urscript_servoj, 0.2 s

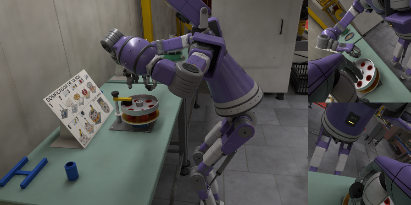R joints 98 22 -73 102 112 -92 -72, 348 15 187, 0 0 -100, -89 46 0, 32, tips 15 23 124, 24 70 125, 6 70 125, -10 42 56. L joints 129 90 -80 110 132 -96 -60, 330 332 333, 0 1 -100, 0 100 1, 45, tips 15 -17 124, 23 -77 125, 6 -77 125, -10 -40 66. Torso joints 439. Base. Camera -14 1273 713, 24 -87 -43, -97 -23 -8
servoj([1.7144, 0.3922, -1.2784, 1.7837, 1.9595, -1.6139, -1.2519]) # right
rq_move(171) # right
set_thumb([0.015, 0.023, 0.124]) # right
set_index([0.024, 0.070, 0.125]) # right
set_middle([0.006, 0.070, 0.125]) # right
set_ring([-0.010, 0.042, 0.056]) # right
servoj([2.2559, 1.5756, -1.3976, 1.9209, 2.3103, -1.6754, -1.0443]) # left
rq_move(136) # left
set_thumb([0.015, -0.017, 0.124]) # left
set_index([0.023, -0.077, 0.125]) # left
set_middle([0.006, -0.077, 0.125]) # left
set_ring([-0.010, -0.040, 0.066]) # left
set_torso([0.439])
set_base([0.000, 0.000, 0.0000])

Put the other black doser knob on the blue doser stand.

servoj([1.7721, 0.1871, -1.2916, 1.5627, 1.9710, -1.6754, -1.3350]) # right
rq_move(210) # right
set_thumb([0.016, 0.038, 0.121]) # right
set_index([0.023, 0.064, 0.124]) # right
set_middle([0.006, 0.063, 0.123]) # right
set_ring([-0.010, 0.043, 0.056]) # right
servoj([2.2551, 1.5765, -1.3984, 1.9212, 2.3109, -1.6742, -1.0454]) # left
set_ring([-0.010, -0.040, 0.065]) # left
